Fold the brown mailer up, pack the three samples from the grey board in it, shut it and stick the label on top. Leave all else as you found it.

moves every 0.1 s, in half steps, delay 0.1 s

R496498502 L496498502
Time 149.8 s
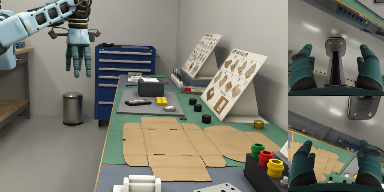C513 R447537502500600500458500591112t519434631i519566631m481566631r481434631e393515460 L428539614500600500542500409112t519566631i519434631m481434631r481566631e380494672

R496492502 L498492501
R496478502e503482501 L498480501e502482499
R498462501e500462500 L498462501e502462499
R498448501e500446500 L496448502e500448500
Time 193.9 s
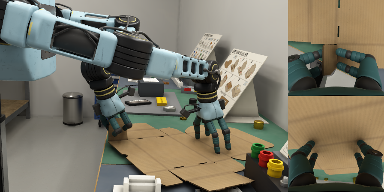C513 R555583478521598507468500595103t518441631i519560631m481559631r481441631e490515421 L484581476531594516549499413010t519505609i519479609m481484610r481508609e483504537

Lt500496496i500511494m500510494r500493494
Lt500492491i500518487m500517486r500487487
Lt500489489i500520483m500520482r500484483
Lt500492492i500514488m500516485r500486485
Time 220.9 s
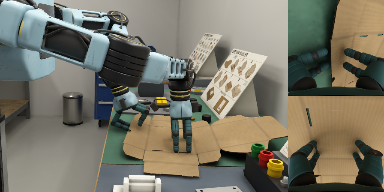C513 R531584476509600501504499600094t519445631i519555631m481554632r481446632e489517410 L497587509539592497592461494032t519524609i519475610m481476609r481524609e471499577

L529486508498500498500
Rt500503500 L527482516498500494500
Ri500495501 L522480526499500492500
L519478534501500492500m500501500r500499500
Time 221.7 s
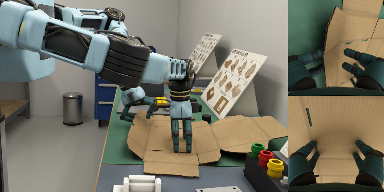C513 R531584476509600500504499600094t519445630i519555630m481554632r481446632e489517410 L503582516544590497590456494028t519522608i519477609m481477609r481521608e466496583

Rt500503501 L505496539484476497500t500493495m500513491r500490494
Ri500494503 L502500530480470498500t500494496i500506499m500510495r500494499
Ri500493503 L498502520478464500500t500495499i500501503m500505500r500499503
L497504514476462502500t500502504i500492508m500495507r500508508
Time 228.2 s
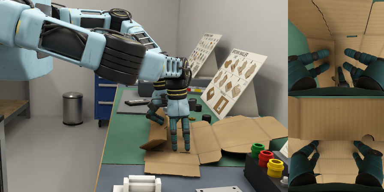C513 R530584476513599498507501600086t518449631i519551631m481554632r481446632e489517411 L524583507521598498597479491029t519524609i519479605m481478606r481524609e477498566

Ri500500501 L514508497i500496507m500494507
Ri500501501 Li500495508m500493507
R506508498i500502501 Li500495507m500493506
Ri500503501 Li500495507m500493506
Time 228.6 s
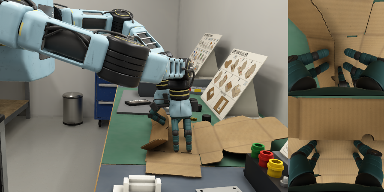C513 R532584476511599500507500600090t519446631i519552632m481554632r481446632e489517410 L526582507519598498598481491030t519524609i519478607m481476608r481524609e477498567

Li500495507
R502514500i500503500 Lm500494505
R502520500 Li500494506
Ri500504499 L494508498500500496500i500493506
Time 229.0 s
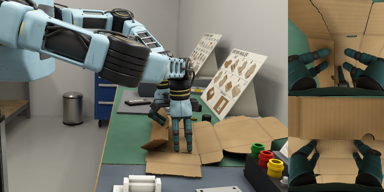C513 R532584476511599500506499600091t518446631i519552632m481554632r481446632e489517410 L526582507519598498598481491030t519524609i519478609m481473611r481524609e477497566

L484496495499500492500
L470488496499498490500i500493505m500497502
Ri500505500 L460480499499498490500i500494504
R500520500i500505500 L450482502i500496502m500504497
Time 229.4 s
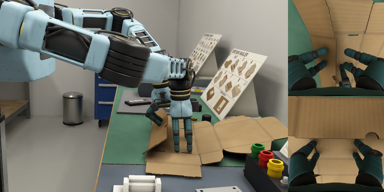C513 R532584476511599500506500600091t518445631i519552631m481554632r481446632e489517410 L523581506523597498597477491035t519524609i519473613m481470614r481524609e476496568

Ri500506500 L445488506i500499500m500505496
Ri500506499 L441500505500502498500i500501499m500505496
Ri500507499 L443510506500502496500i500503497m500504496
L449520506499500492500i500504496e491498515
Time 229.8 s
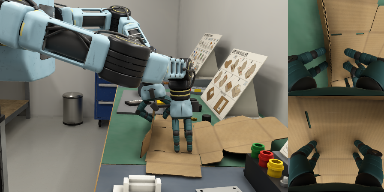C513 R532584476511599500506500600091t518446631i519552631m481554632r481446632e489517410 L514579507526597498596474491037t519524609i519472613m481475610r481524609e474494572

Rt501500500 L458524505499500488500m500501499e493504511
Ri500508499 L472520502499500490500i500502498m500500501
hold
Ri500508499
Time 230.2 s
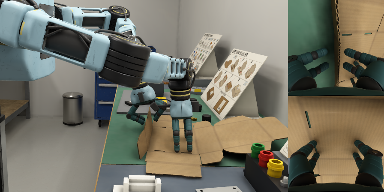C513 R532584476511599499506500600091t519446631i519553631m481554632r481446632e489517410 L508582508531595498595469491033t519524609i519475610m481476609r481524609e472495574

Ri500509499
hold
hold
Rt500499500i500509499
hold
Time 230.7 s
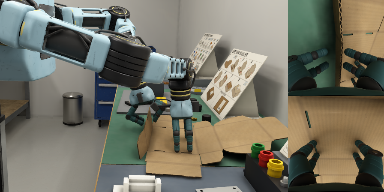C513 R532584476511599499506500600094t519445631i519556631m481554632r481446632e489517411 L508582508531595498595469491033t519524609i519475610m481476609r481524609e472495574

Rt499500500 L498500500
Ri500504500
Rt499501501i500502500
Ri500501500 L500500500
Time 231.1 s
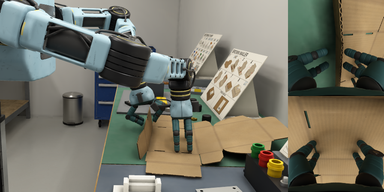C513 R532584476511599499507500600098t519445630i519559631m481554632r481446632e489517411 L507582508531595498595469491033t519524609i519475610m481476609r481524609e472495574

Ri500501500
Ri500499500
hold
Rt500502501i500498501 L502500498500500502500t500499499i500501499m500502499r500499499
R498524498500498498500i500498501 L504504496501500508500t500496498i500506497m500506497r500494497
